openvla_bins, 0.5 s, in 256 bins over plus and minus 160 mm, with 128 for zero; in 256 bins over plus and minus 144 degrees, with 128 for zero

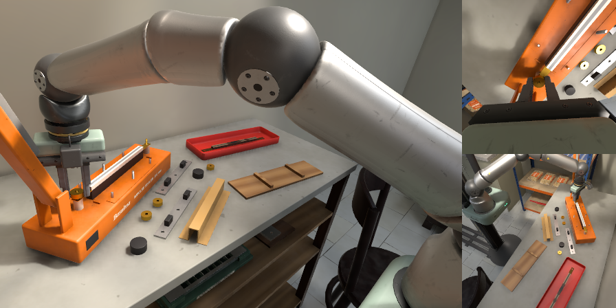R -306 73 575, -13 88 45, 89 -10 45, 24. Base. Camera 465, 13 -88 -45

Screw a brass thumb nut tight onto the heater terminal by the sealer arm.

128 128 128 134 84 106 89 128 128 128
